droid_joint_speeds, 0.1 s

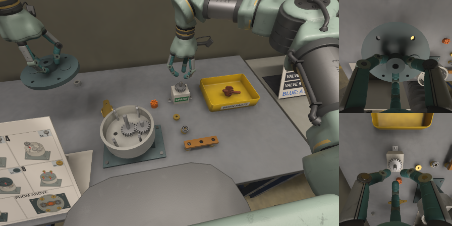R joints 99 23 -103 71 -110 101 44, 606 -158 152, 0 0 -100, -87 50 0, 26, tips 0 -21 147, 18 11 146, -18 10 146. L joints 113 35 -108 71 -108 112 -63, 589 275 260, 0 0 -100, 50 -87 0, 33, tips 0 25 145, 22 -12 146, -21 -12 146. Torso joints 342. Camera 103 -12 569, 60 -11 -79, -18 -98 0

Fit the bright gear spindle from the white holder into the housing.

[0.00, 0.00, 0.00, 0.00, 0.00, 0.00, 0.00, 0.82, 0.000, 0.000, 0.000, 0.000, 0.000, 0.000, 0.000, 0.000, 0.000, 0.00, 0.00, 0.00, 0.00, 0.00, 0.00, 0.00, 0.87, 0.000, 0.000, 0.000, 0.000, 0.000, 0.000, 0.000, 0.000, 0.000, 0.000]
